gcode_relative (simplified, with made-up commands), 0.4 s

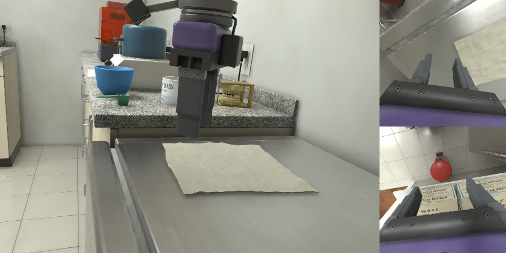R 451 53 1071, 0 0 -100, 0 100 0, 94. L 312 527 982, -1 0 -100, -78 62 1, 46. Camera 673 379 1082, -90 35 -26, 34 94 10

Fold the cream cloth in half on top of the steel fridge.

T2 G91 G1 X-25.0 Y14.7 Z-24.7 A0.2 B0.0 C16.1 S45.9
